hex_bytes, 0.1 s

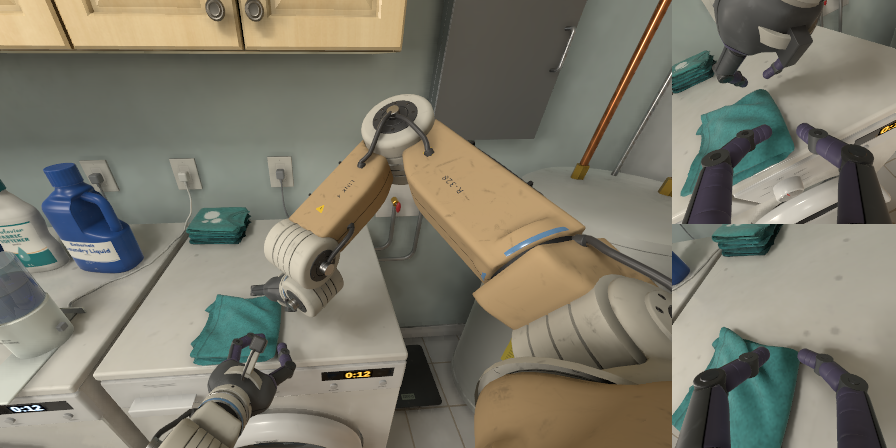R -132 436 427, -43 67 61, 90 28 32, 29, tips 0 -23 146, 0 23 147. L -119 443 301, 10 46 88, 93 27 -25, 25, tips 0 21 146, 0 -21 147. Base. Head -45 31. Camera 499, 0 52 85, 100 0 0

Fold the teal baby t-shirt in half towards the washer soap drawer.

7F4810810800800800C7E8008008008008008007F37FB81C800800800CE1800800800800800800800800800800800
